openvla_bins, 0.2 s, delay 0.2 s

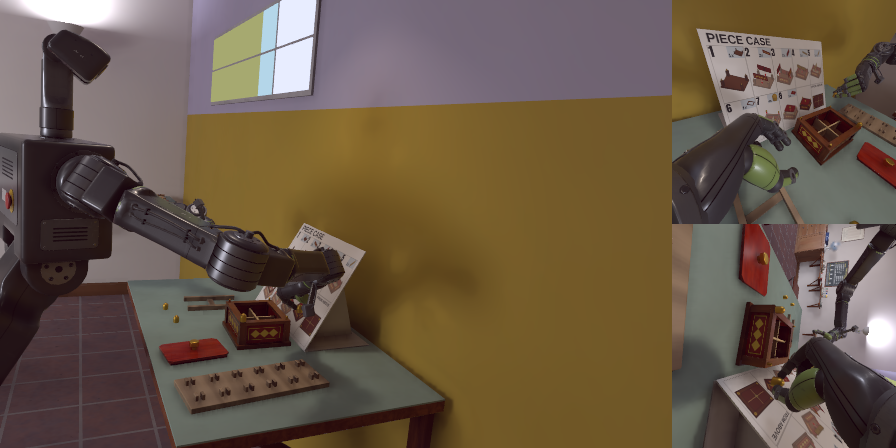R -96 211 1305, 14 60 79, -96 -13 26, 4, tips 15 32 124, 16 57 125, 7 45 63, -10 42 56, -22 41 51. L -344 126 1559, 4 81 -59, -99 -5 -13, 34, tips 15 -22 125, 23 -71 126, 6 -71 126, -10 -40 66, -22 -39 60. Base. Camera 535, 10 -98 -15

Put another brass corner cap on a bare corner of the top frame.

123 131 133 130 121 128 0 128 128 128 128 128 128 128 128 128 128 128 128 128 128 128 128 128 128 128 128 128 91 128 128 128 128 128 128 128 128 128 128 128 128 128 128 128 128 128 128
